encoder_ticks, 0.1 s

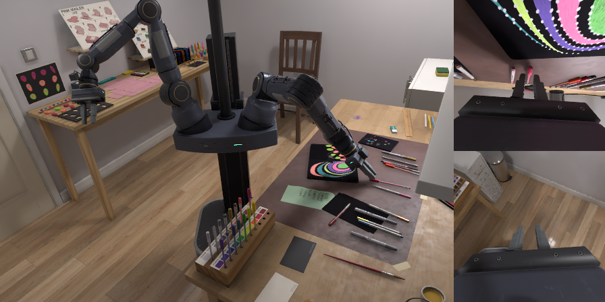R joints 46 -13 -12 113 27 47 -79, 313 -480 347, 60 2 -80, 3 -100 0, 24. L joints 12 69 -61 119 -12 -46 -123, 293 590 32, 30 64 -71, -90 43 1, 16. Torso joints 539. Base. Camera 1367 161 820, -85 -11 -51, -7 99 -10
2570,1903,1917,3337,2358,2588,1145,24,2189,2838,1349,3401,1915,1520,648,16,539,0,0,2048

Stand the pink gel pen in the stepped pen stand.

2570,1903,1917,3337,2358,2588,1145,24,2201,2863,1359,3384,1931,1514,651,16,539,0,0,2048
